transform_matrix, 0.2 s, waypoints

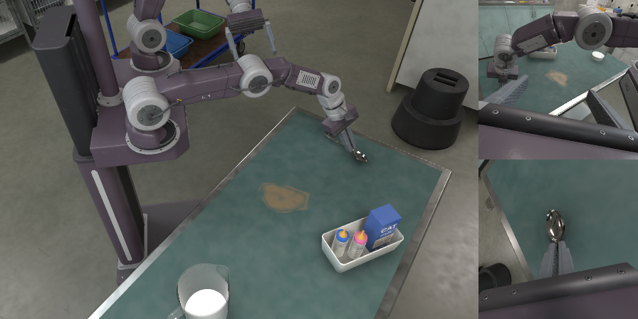R 689 -135 29, 42 -17 -89, -84 -45 -31, 5. L 392 58 296, 11 -88 -46, -99 -7 -10, 110. Camera 169 -984 929, 11 68 -72, 99 -16 0
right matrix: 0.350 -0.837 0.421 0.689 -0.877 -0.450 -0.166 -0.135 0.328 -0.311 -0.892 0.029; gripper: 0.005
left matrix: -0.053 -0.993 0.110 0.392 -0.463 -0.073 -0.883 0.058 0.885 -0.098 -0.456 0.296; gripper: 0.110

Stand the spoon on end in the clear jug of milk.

right matrix: 0.364 -0.828 0.428 0.687 -0.865 -0.471 -0.175 -0.137 0.346 -0.306 -0.887 0.052; gripper: 0.000
left matrix: -0.054 -0.992 0.110 0.391 -0.464 -0.073 -0.883 0.058 0.884 -0.099 -0.456 0.296
